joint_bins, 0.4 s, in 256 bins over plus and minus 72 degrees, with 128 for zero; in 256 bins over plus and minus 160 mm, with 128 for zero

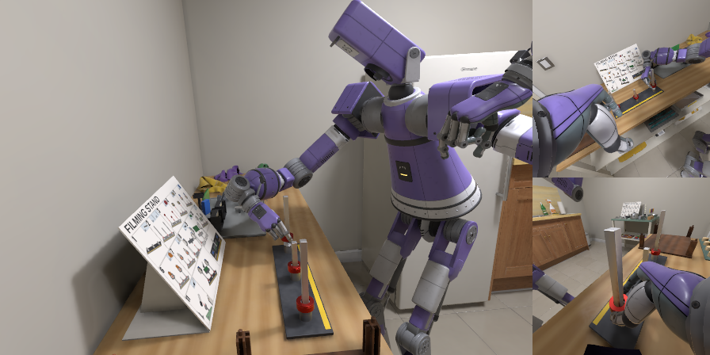R joints 63 24 -31 70 88 -102 -43, 436 -112 867, -57 10 -82, 15 99 2, 20, tips 15 22 124, 15 70 125, 7 45 62, -10 44 56. L joints 18 65 60 135 117 -105 19, 259 294 1163, -13 -22 -97, -86 50 0, 29, tips 15 -16 124, 15 -78 125, 7 -43 74, -10 -40 66. Torso joints 451. Base. Camera 858 626 1283, -43 -87 -25, -89 46 -6

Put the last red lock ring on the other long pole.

129 126 127 123 129 126 127 15 128 128 129 128 127 129 128 128 128 128 128 128 128 128 128 128 128 128 128 78 128 128 128 128 128 128 128 128 128 128 128 128 128 128 128 128
